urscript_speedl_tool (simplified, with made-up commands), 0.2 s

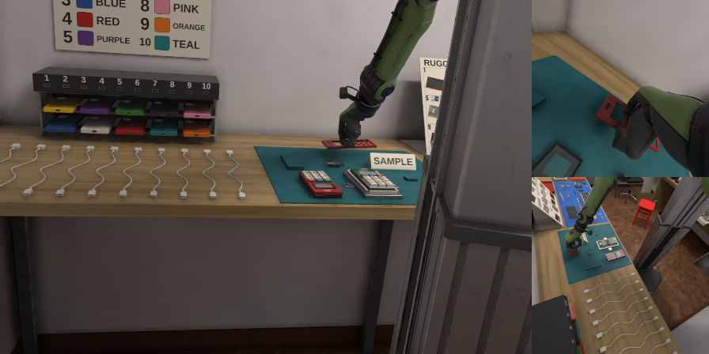R 237 328 1296, -3 100 -1, -17 0 98, 0, tips 18 35 107, 19 55 108, 6 44 64, -10 42 57. Base. Camera 355, 2 31 95, 100 -7 0

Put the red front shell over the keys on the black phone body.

speedl(in_tool([0.000, 0.000, 0.000, 0.00, 0.00, 0.00]), a=5)
rq_move(255)
set_thumb([-0.002, -0.006, 0.002])
set_index([-0.002, 0.007, 0.002])
set_middle([0.000, -0.001, 0.006])
set_ring([0.000, 0.002, 0.007])
set_base([0.000, 0.000, 0.00])
